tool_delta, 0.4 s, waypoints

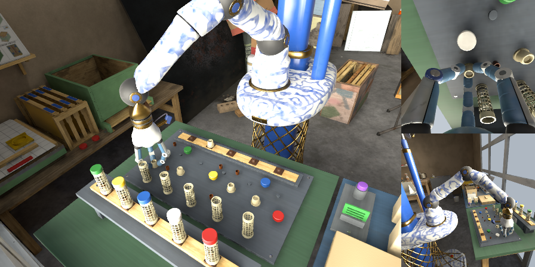R -202 548 597, 0 100 0, 30 0 -96, 17, tips 0 -15 147, 15 9 147, -14 8 147. Base. Camera 566, -5 60 80, 100 9 0

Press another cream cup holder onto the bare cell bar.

R502499486500500500483t500515492i482489489m520489488 B500500500
